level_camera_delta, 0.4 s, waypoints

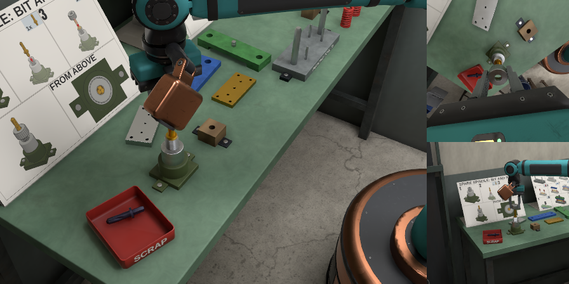R -77 613 702, 0 100 0, 89 0 45, 37. Camera 779, 0 70 71, 100 0 0

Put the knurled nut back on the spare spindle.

R500540501500500500490
